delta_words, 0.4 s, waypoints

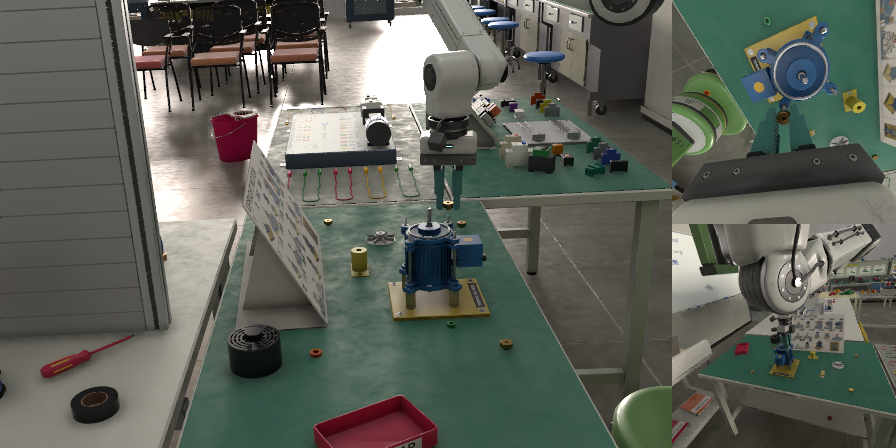R 177 456 1280, 0 100 -1, -99 0 17, 18. Base. Camera 1369, -2 36 93, 100 5 0

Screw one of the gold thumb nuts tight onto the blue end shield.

R down 10 tipaway 0 close 18 B500500500
